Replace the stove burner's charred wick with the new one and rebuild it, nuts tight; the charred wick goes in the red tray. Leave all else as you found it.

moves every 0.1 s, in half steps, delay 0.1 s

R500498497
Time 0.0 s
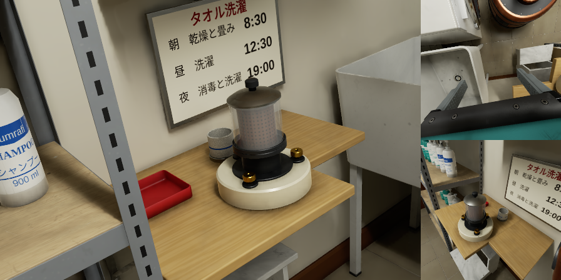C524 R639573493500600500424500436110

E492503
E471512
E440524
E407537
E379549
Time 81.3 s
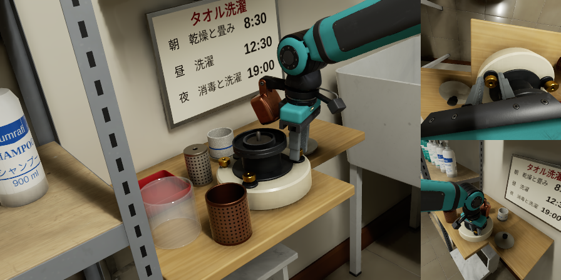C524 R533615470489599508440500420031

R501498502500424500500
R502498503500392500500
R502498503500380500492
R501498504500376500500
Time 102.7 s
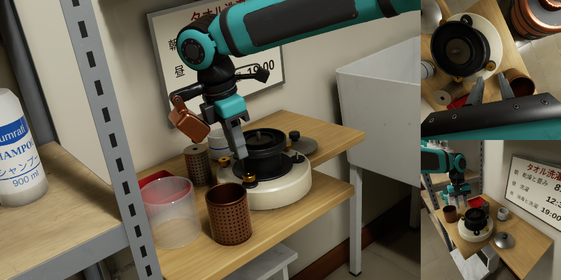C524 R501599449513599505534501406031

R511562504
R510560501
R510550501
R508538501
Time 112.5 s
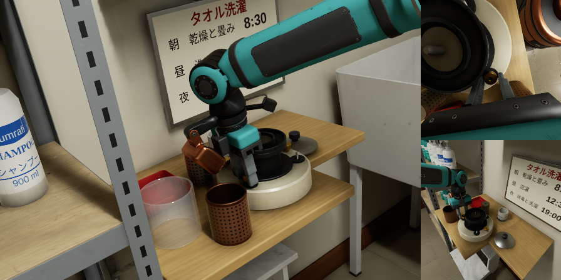C524 R503615450512599507550500413031

hold
hold
hold
R503498499502454501485
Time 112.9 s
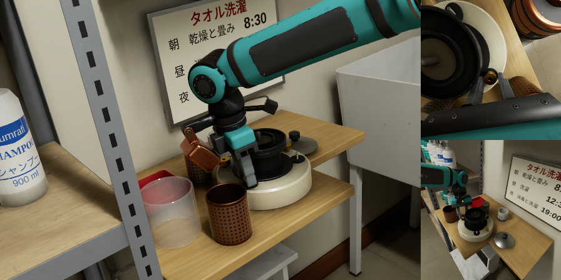C524 R503615450513599504533500406031

R503496497502410501500
R504496495500378500500
R505496496500368500500
R506496497500368500500
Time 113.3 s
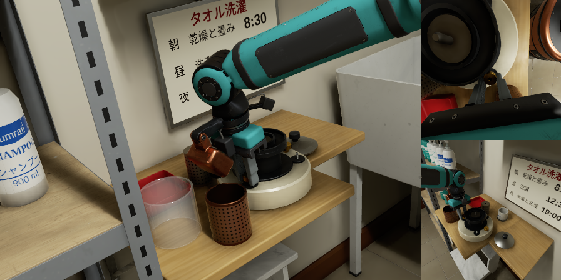C524 R503615450509599510575500433024

R506496498500370500492
R506496499500374500500
R506496499500378500500
R506496500500406500500
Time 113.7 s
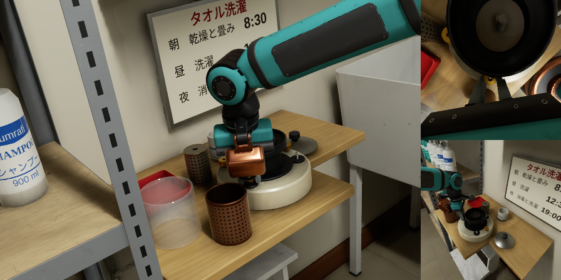C524 R504615450500599514600500496023

R504496499500448500510
R502496499500508500508
R501496498500564500500
R498496499500602500500
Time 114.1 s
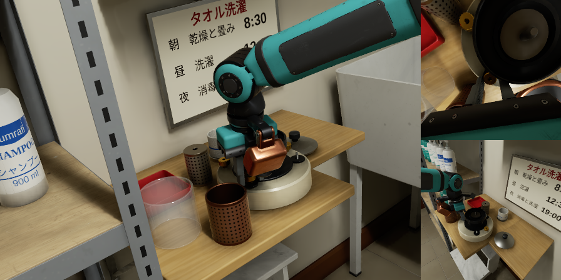C524 R504615450496599513596500528031

R496498499500620500500
R498498502500626500500
R498498500500630500500
R499496503500632500500
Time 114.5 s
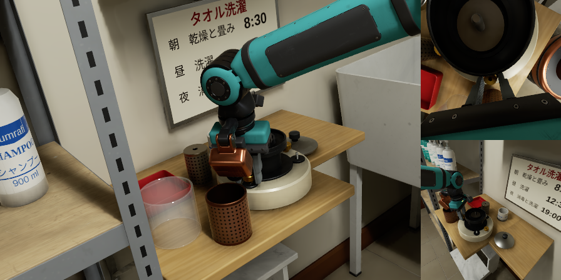C524 R504615450505599512591500460031

R498498501500634500500
R500498503500614500500
R502498501500572500500
R503498499500512500485
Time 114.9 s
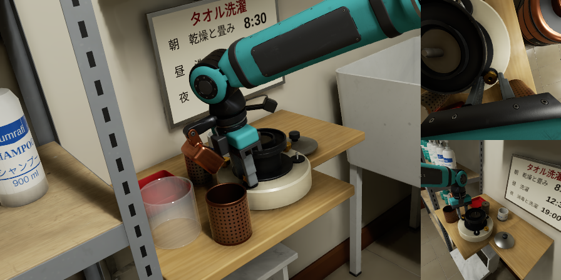C524 R503615450512599506540500409031

R503498497500446500500
R503498497500400500500
R504498496500376500500
R505498496500368500492
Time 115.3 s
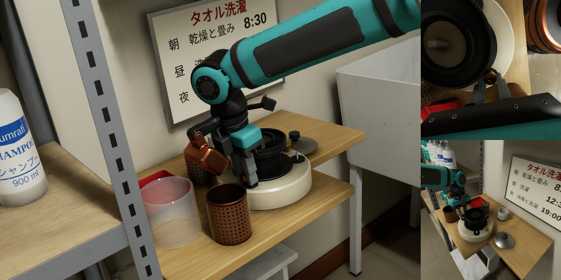C524 R503615450510599509566500425023

R506498497500368500500
R506498499500370500500
R506498498500374500500
R506498499500386500500
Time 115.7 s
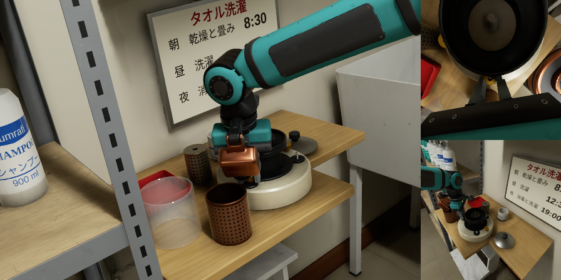C524 R504615450501599514600500494023

R504498500500424500500
R502498498500470500510
R501498498500532500508
R499496497500580500500
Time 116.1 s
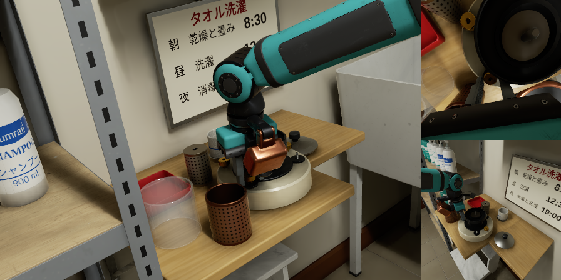C524 R504615450495599513594500534033

R498496499500612500500
R498496502500624500500
R498498502500628500500
R498498500500630500500
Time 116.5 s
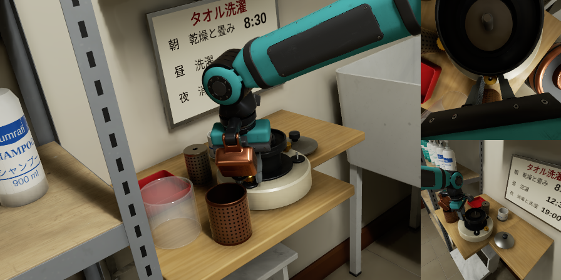C524 R504615450504599513595500470031

R498498501502632499500
R499498503502630499500
R500498503500598500500
R502498501500552500485
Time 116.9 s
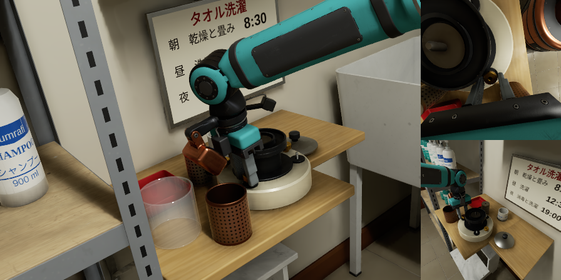C524 R503615450512599508555500416031

R503498499500484500500
R503496497502426501500
R504496495499386502500
R505496496500372500500
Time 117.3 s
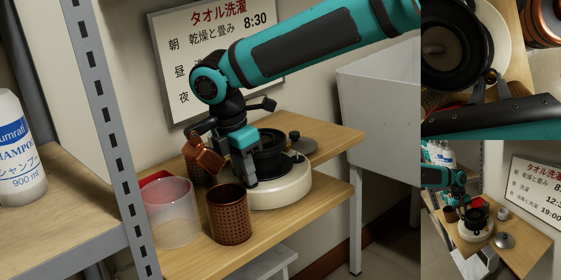C524 R503615450511599508557500418023

R505496497500368500492
R506496498500370500500
R506496499500372500500
R506496500500376500500
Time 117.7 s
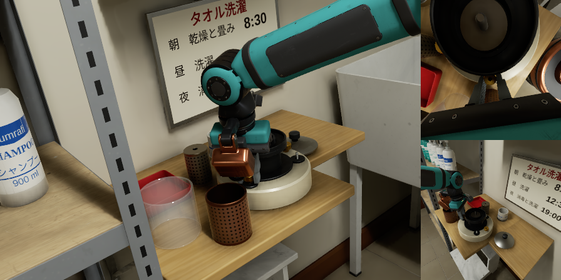C524 R504615450502599513598500482023

R506496500500400500500
R504496500500440500500
R502496501500496500510
R500496500500552500508
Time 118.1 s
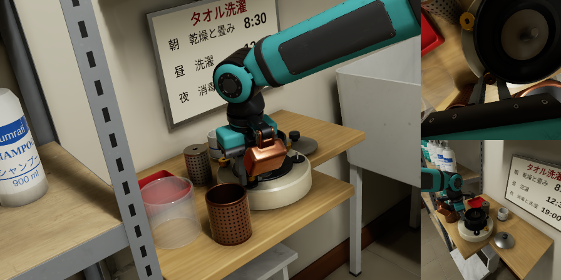C524 R505615450495599513594500534023

R498496499500594500500
R499498498500618500500
R498498500500626500500
R498498500500630500500
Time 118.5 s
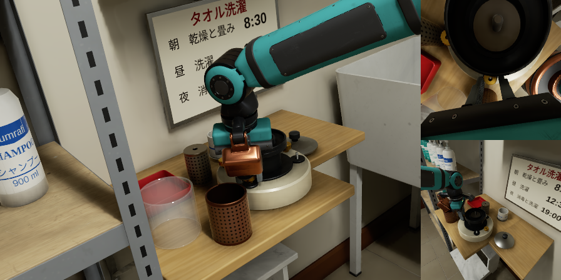C524 R504615450501599513600500491031

R498498501500632500500
R498498501500634500500
R500498503502620499500
R500496503501580498500
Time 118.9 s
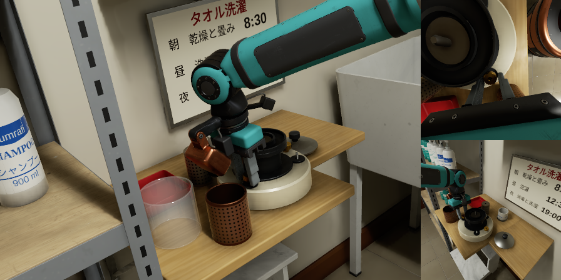C524 R503615450511599507556500417031

R503498499500526500485
R503498497499458502500
R503498497499408502500
R504498495500378500500
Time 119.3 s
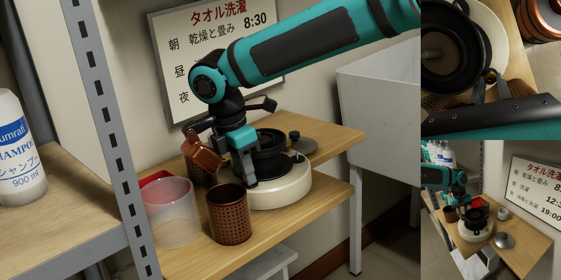C524 R503615450513599506542500409024

R505498496500368500492
R506498497500368500500
R506498498500370500500
R506498500500374500500
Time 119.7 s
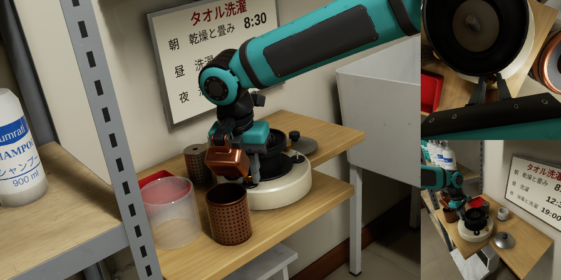C524 R504615450504599513596500471023

R506498499500380500500
R504498500500414500500
R504498501500458500510
R500498500500522500508
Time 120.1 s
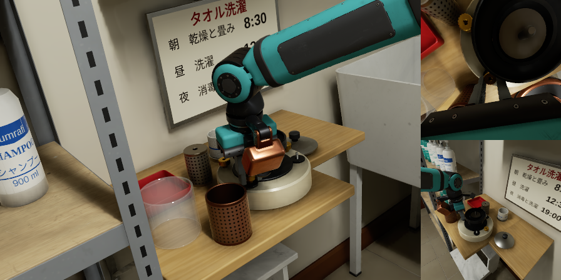C524 R505615450496599513594500533024

R498498499500574500500
R499496497500608500500
R498496500500620500500
R498498500500626500500
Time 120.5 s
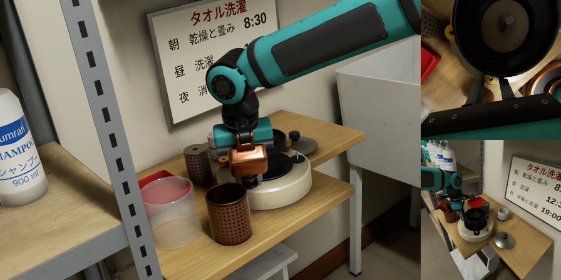C524 R504615450500599514600500502031

R498498500502630500500
R499498503503634501500
R499498503501634502500
R500496503500606500500
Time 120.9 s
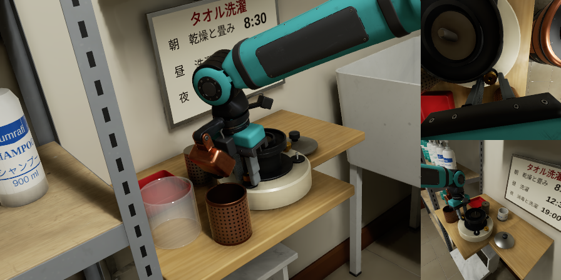C524 R503615450510599510573500431031

R502496501500562500500
hold
hold
hold
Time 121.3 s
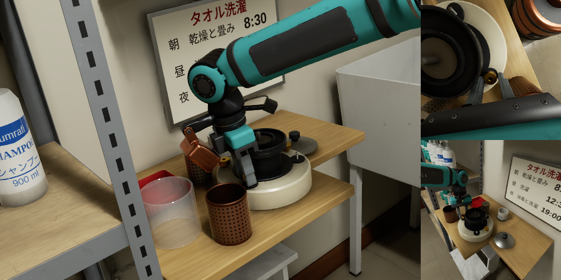C524 R503615450513599505533500406031

R503498499500492500485
R503498499500456500500
R503498497500414500500
R504498495500382500500
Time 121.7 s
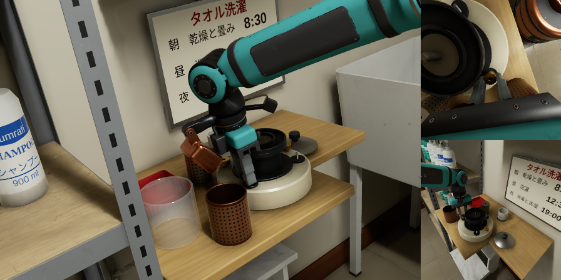C524 R503615450512599507546500411023

R505498496500370500492
R506498497500368500500
R506498498500370500500
R506498499500374500500
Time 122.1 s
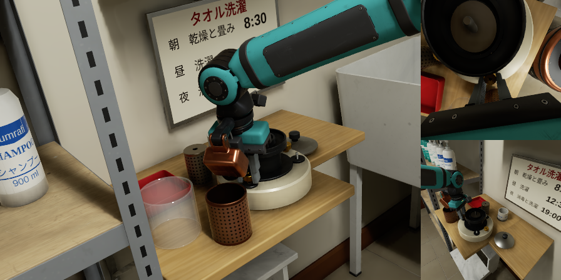C524 R504615450506599513591500459023

R506498499500378500500
R506498500500408500500
R504498499500448500510
R502498499500508500508
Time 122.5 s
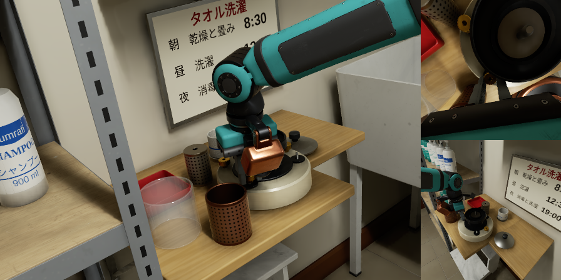C524 R504615450496599513596500528023

R500498500500564500500
R498496499500602500500
R496496499500620500500
R498498500500626500500
